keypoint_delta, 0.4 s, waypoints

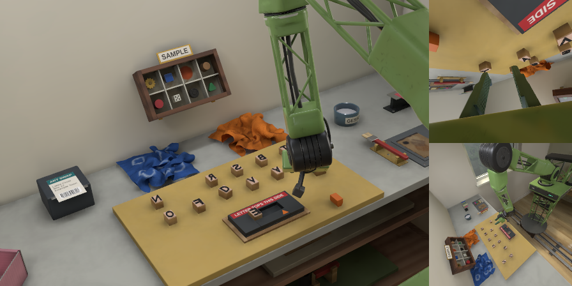R 176 851 1224, 5 70 71, -100 0 6, 44. Base. Camera 934, -4 52 85, 100 7 0

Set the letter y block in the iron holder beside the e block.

R583509556437501514442501469 B500500500
